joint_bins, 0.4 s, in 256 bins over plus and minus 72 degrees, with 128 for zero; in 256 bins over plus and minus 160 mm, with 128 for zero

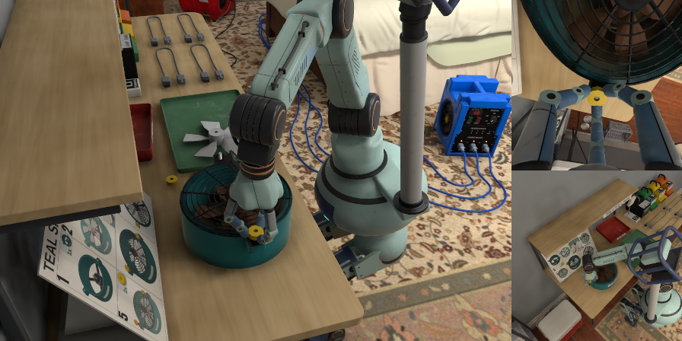R joints -50 15 83 -11 74 -117, 352 366 122, 1 -1 -100, -98 20 -1, 22, tips 0 -18 146, 16 9 146, -17 10 146. Torso joints 86. Base. Camera 529 974 772, -22 -75 -62, -96 27 1

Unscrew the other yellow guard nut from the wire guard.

128 128 128 128 128 51 13 128 121 132 137 133 135 119 133 135 128 128 128 128
